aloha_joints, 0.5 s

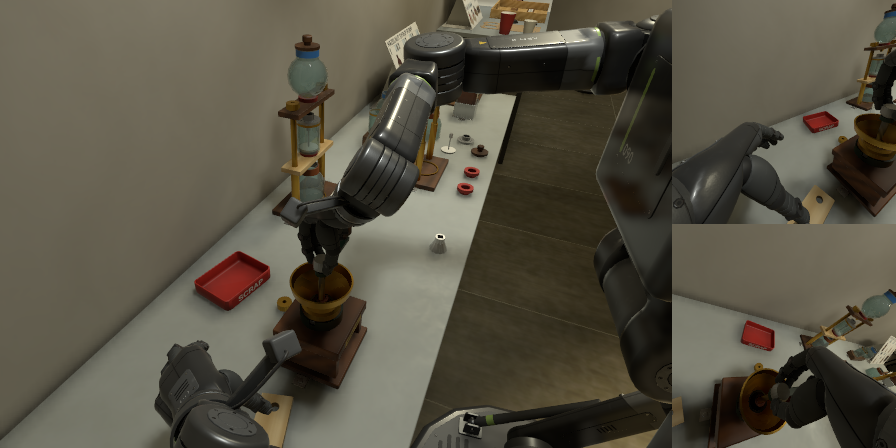R joints 84 -2 -98 85 56 -106 129, 458 51 209, 0 0 -100, 73 -69 0, 20, tips 16 28 124, 24 63 125, 6 64 124, -10 40 64, -21 39 57. L joints 25 39 -13 83 84 -62 -13, 518 254 162, -5 -56 -83, -92 34 -17, 96, tips 15 12 123, 21 -106 124, 4 -106 125, -13 -107 122, -28 -104 102. Torso joints 328. Base. Camera 311 547 650, 20 -79 -58, -96 -26 2
[0.429, 0.673, -0.220, 1.454, 1.461, -1.085, -0.233, 1.00, 0.015, 0.012, 0.123, 0.021, -0.106, 0.124, 0.004, -0.106, 0.125, -0.013, -0.107, 0.122, -0.028, -0.104, 0.102, 1.472, -0.041, -1.704, 1.479, 0.971, -1.857, 2.255, 0.21, 0.016, 0.028, 0.124, 0.024, 0.063, 0.125, 0.006, 0.064, 0.124, -0.010, 0.040, 0.064, -0.021, 0.039, 0.057, 0.328, 0.000, 0.000, 0.000]

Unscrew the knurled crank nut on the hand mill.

[0.429, 0.672, -0.221, 1.450, 1.461, -1.084, -0.237, 1.00, 0.015, 0.012, 0.123, 0.021, -0.106, 0.124, 0.004, -0.106, 0.125, -0.013, -0.107, 0.122, -0.028, -0.104, 0.102, 1.544, 0.284, -1.789, 1.808, 0.822, -1.175, 1.391, 0.06, 0.016, 0.046, 0.119, 0.022, 0.054, 0.123, 0.006, 0.058, 0.122, -0.010, 0.040, 0.058, -0.021, 0.040, 0.054, 0.329, 0.000, 0.000, 0.000]
